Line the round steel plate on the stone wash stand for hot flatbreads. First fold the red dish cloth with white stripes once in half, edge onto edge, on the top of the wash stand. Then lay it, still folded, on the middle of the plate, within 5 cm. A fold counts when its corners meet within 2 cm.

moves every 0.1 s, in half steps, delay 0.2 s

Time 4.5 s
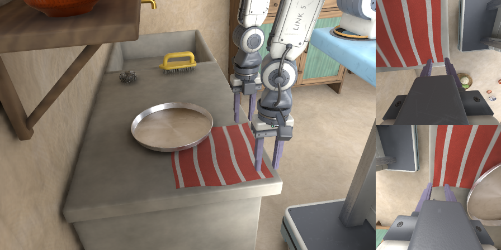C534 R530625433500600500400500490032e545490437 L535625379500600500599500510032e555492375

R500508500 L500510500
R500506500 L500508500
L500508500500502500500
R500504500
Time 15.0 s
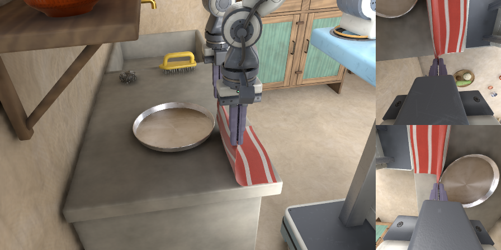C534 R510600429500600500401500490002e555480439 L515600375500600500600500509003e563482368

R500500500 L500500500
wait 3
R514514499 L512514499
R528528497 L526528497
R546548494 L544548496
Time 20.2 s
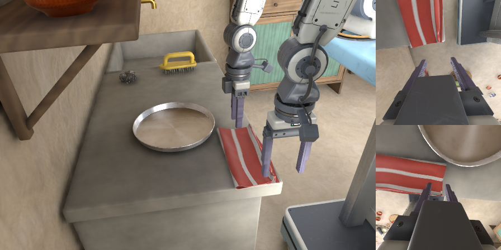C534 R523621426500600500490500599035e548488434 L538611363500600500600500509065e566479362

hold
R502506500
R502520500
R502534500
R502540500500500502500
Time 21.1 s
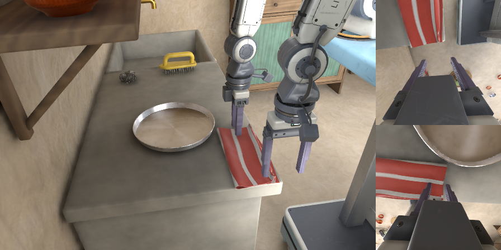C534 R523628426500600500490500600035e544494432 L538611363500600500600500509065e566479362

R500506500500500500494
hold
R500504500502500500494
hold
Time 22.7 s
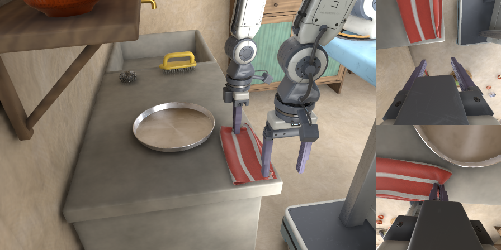C534 R523628426499600499490500600004e544494432 L538611363500600500600500509065e566479362

hold
R500504500500500500500
hold
R502504500500500500504
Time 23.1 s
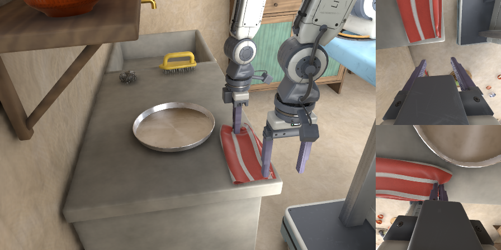C534 R523628426500600500490500600003e544494432 L538611363500600500600500509065e566479362

R500502500
R498488496500500502500
R494468490500500506500
R487442479498500510500
R481422475497500512500
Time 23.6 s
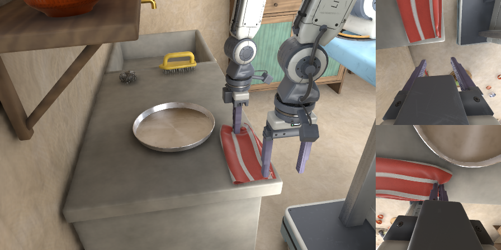C534 R523627425499600500490500600003e545492432 L538611363500600500600500509065e566479362

R473414471497500512500
R467410470497500512500
R461412468497500512500
R457414468497500514500
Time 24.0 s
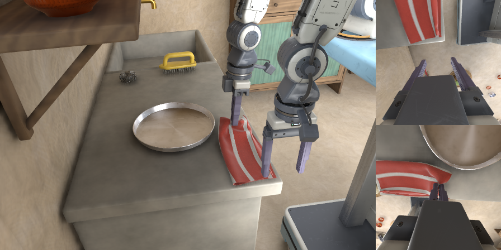C534 R520614421492600499490500600003e554483432 L538611363500600500600500509065e566479362

R453416468499500516500
R447418467499500516500
R438418467497500516500
R430420465497500518500
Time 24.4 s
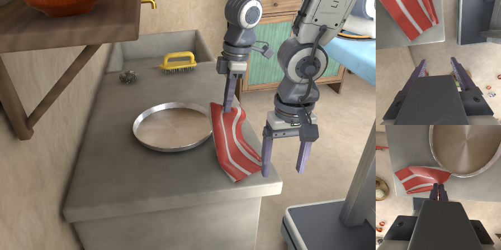C534 R512600416484599498490501600003e562476433 L538611363500600500600500509065e566479362

R422420464497500518500
R416420464497500518500
R408422464497500518500
R406426465497500518500
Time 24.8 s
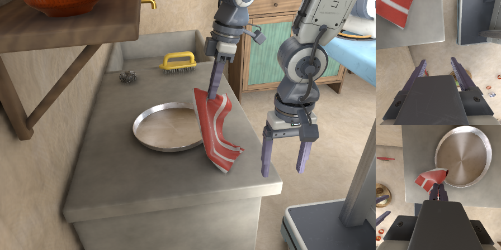C534 R500586410474597496490501599003e566474433 L538611363500600500600500509065e566479362

R415438470497500516500
R431452477499500512500
R459472486500500508500
R480488493
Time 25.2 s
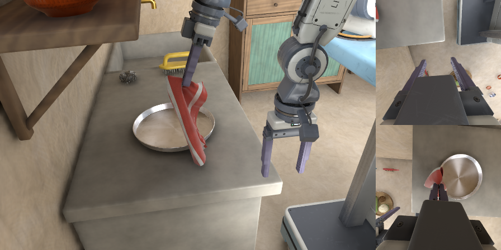C534 R485574404465594495490502599003e564475432 L538611363500600500600500509065e566479362

R494496498
hold
hold
hold
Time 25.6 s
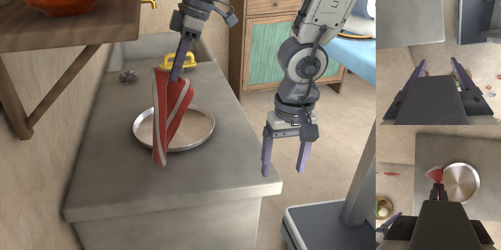C534 R481571403463593495490501599003e563476432 L538611363500600500600500509065e566479362

hold
hold
hold
hold
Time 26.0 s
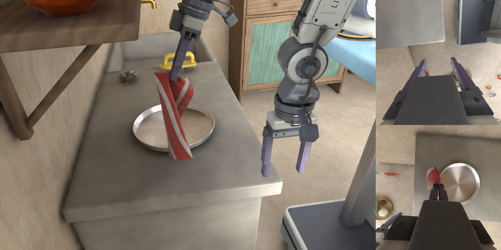C534 R481571403463593495490501599003e563476432 L538611363500600500600500509065e566479362

hold
hold
hold
hold
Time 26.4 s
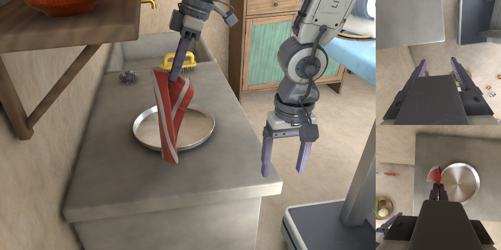C534 R481571403463593495490501599003e563476432 L538611363500600500600500509065e566479362

hold
hold
hold
hold
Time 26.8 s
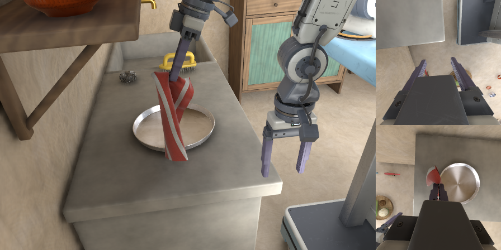C534 R481571403463593495490501599003e563476432 L538611363500600500600500509065e566479362

hold
hold
hold
hold
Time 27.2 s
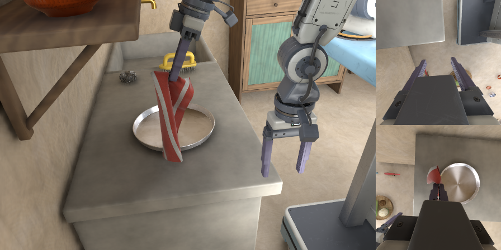C534 R481571403463593495490501599003e563476432 L538611363500600500600500509065e566479362

hold
hold
hold
hold
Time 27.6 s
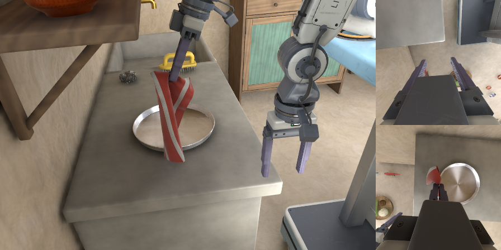C534 R481571403463593495490501599003e563476432 L538611363500600500600500509065e566479362

hold
hold
hold
hold
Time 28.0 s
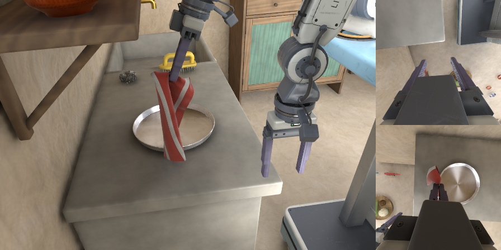C534 R481571403463593495490501599003e563476432 L538611363500600500600500509065e566479362

hold
hold
hold
hold
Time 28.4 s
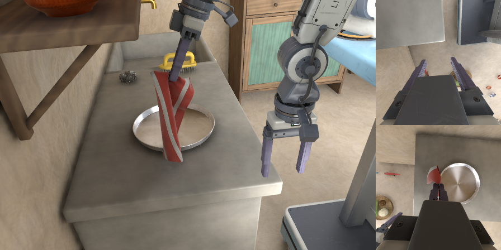C534 R481571403463593495490501599003e563476432 L538611363500600500600500509065e566479362

hold
hold
hold
hold
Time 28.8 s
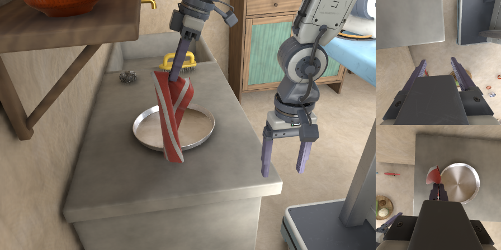C534 R481571403463593495490501599003e563476432 L538611363500600500600500509065e566479362

hold
hold
hold
hold
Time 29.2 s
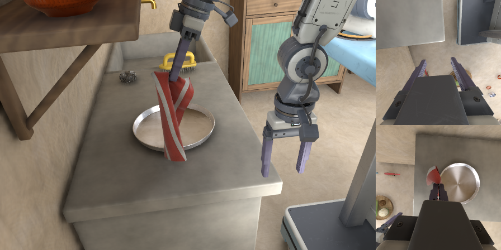C534 R481571403463593495490501599003e563476432 L538611363500600500600500509065e566479362

hold
hold
hold
hold
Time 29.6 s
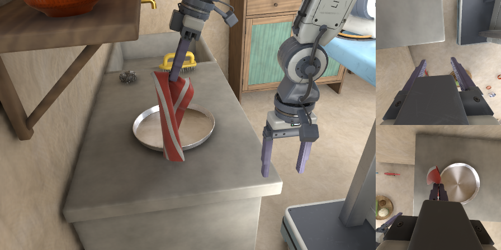C534 R481571403463593495490501599003e563476432 L538611363500600500600500509065e566479362

hold
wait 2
R514492503500498496500
R532482508502496490500
R551474516503492482500
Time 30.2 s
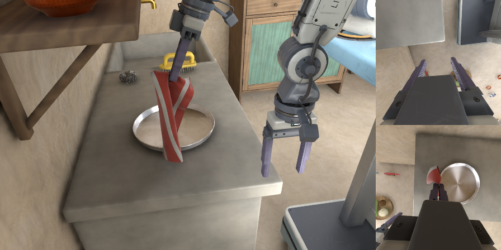C534 R481571403463593495490501599003e563475432 L538611363500600500600500509065e566479362

R565472525505490476500
R570480533505488470500
R570490539508486468500
R566502549508484466500
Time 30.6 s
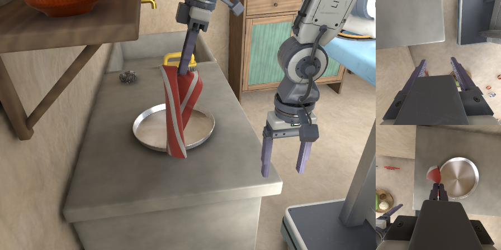C534 R490567406473596495486501599003e568472435 L538611363500600500600500509065e566479362

R561506557508484466500
R551510557505488470500
R538510546505490476500
R523508529
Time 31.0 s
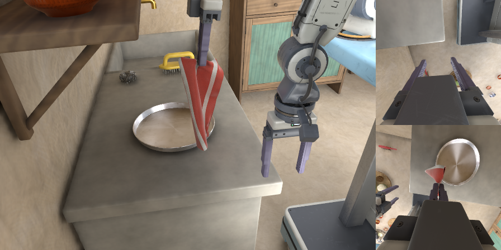C534 R501567414492600498477500597003e568471438 L538611363500600500600500509065e566479362

hold
hold
hold
hold
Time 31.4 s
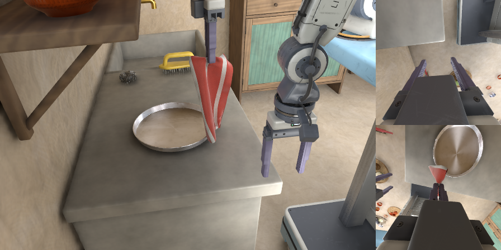C534 R505568419500600500474500596003e567471439 L538611363500600500600500509065e566479362

hold
hold
hold
hold
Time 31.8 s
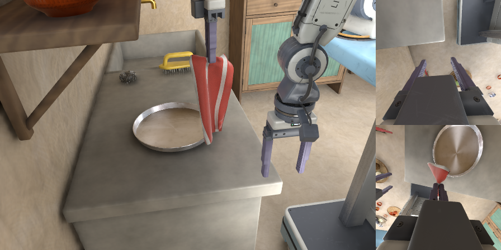C534 R505568419500600500474500596003e567471439 L538611363500600500600500509065e566479362

hold
hold
hold
hold
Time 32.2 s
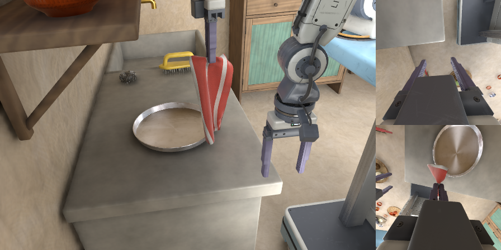C534 R505568419500600500474500596003e567471439 L538611363500600500600500509065e566479362

hold
hold
hold
hold
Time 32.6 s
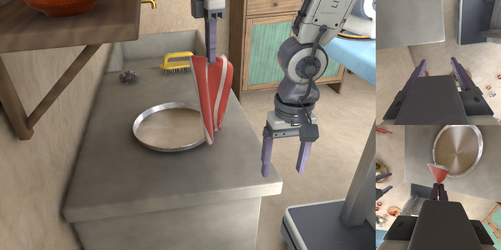C534 R505568419500600500474500596003e567471439 L538611363500600500600500509065e566479362

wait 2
R492510508502496502500
R481520515502492504500
R469536525504488506500
R461546530506486508500
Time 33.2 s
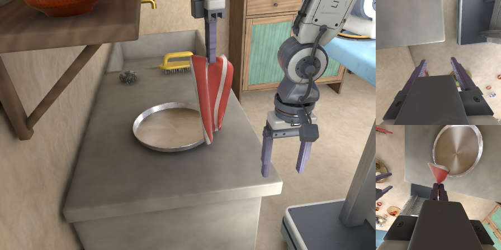C534 R504569420499600500473500596003e566472439 L538611363500600500600500509065e566479362

R454552532508482508500
R450554532510476510500
R450556532511470513500
R448558532513464513500
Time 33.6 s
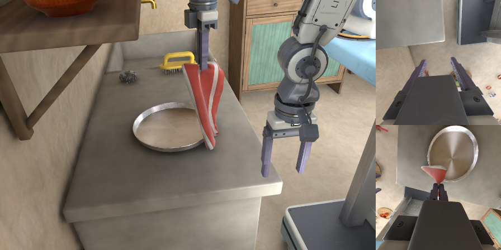C534 R497577425495600503464495593003e560476439 L538611363500600500600500509065e566479362

R449558530513462513500
R447558529515460513500
R447560529513460513500
R445564529514460511500
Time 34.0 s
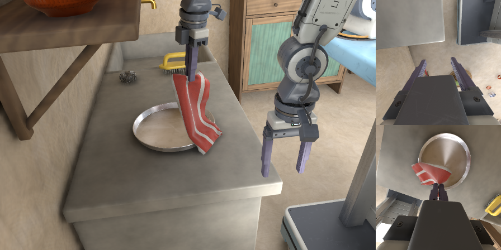C534 R489587430487599508447486583003e554481439 L538611363500600500600500509065e566479362

R440568531510464506500
R438572533508468502500
R436574537506470500500
R436574535506472498500
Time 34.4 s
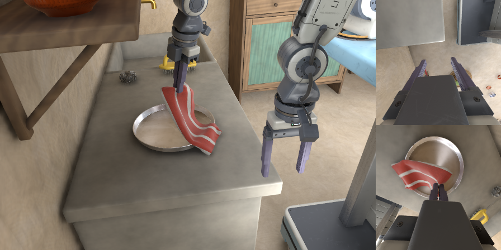C534 R479598435480597512430477568003e545490439 L538611363500600500600500509065e566479362

R440568533506476498500
R449562530504480496500
R455554526502484498500
R459548524500488498500
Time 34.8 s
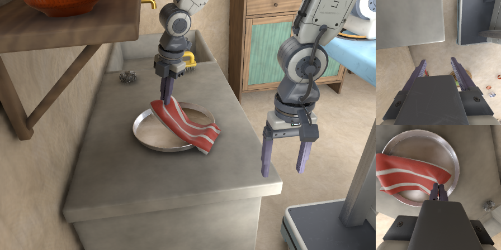C534 R468610441479597512420476555003e536503442 L538611363500600500600500509065e566479362

R463542522500492498500
R467536518500494496500
R475528513
R484520509500496498500
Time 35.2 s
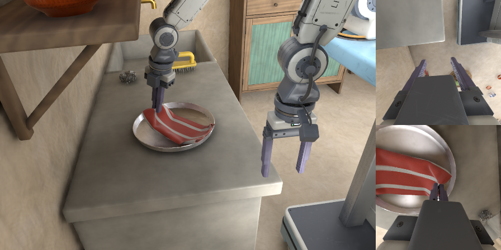C534 R461619445480597511416478550003e531513444 L538611363500600500600500509065e566479362

R490510506
hold
hold
R500500500
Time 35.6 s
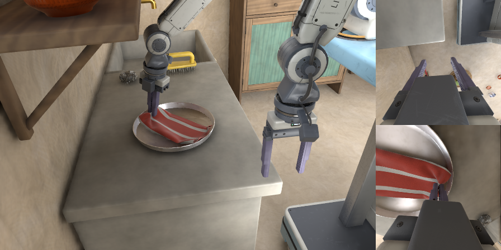C534 R458622446481598511415479548003e530517445 L538611363500600500600500509065e566479362

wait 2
R500500500498500498510
R500500500498502498524
R500496500
R502492500
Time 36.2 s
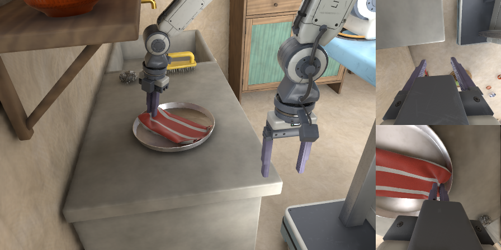C534 R458622447482598510415480548027e529517445 L538611363500600500600500509065e566479362

R502478500
R502466500500500500503
R502452500
R504446500500500500507
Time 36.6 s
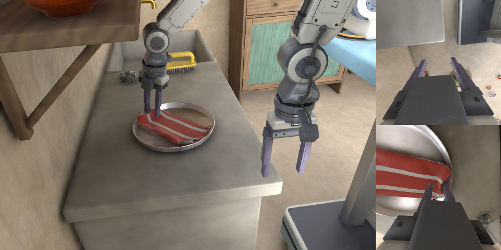C534 R458619447482598510415480549030e530515445 L538611363500600500600500509065e566479362

R516444501
R530444503500500500508
R552444506
R572444509500500500507
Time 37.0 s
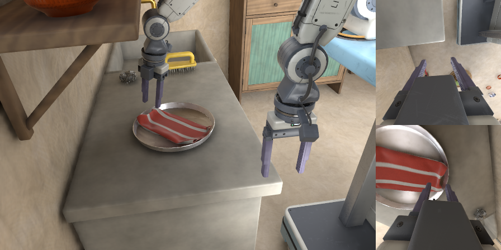C534 R461610447482598510415479549045e533507446 L538611363500600500600500509065e566479362

R594440512
R605440515500500498504
R599446515
R582458512
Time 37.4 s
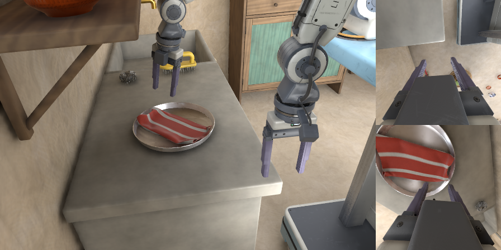C534 R475600449482598510415479549056e543491447 L538611363500600500600500509065e566479362

R552476508
hold
hold
hold
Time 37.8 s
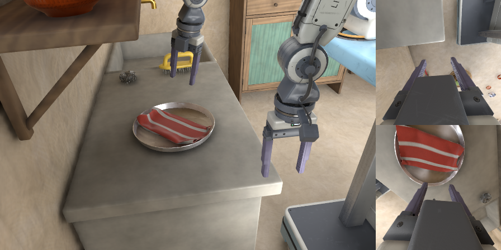C534 R485594450482598510415480548056e551483448 L538611363500600500600500509065e566479362

R500498500
hold
hold
hold
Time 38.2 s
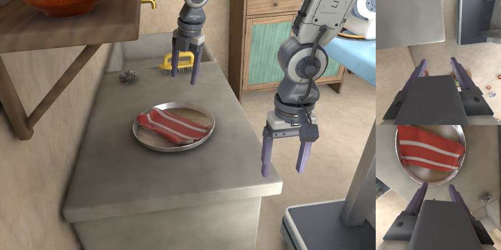C534 R486594450483598510415480549056e551483448 L538611363500600500600500509065e566479362

hold
hold
hold
hold
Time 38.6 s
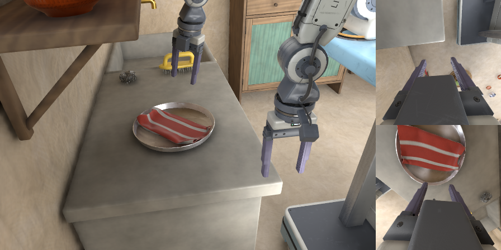C534 R486594450483598510415480549056e551483448 L538611363500600500600500509065e566479362

done
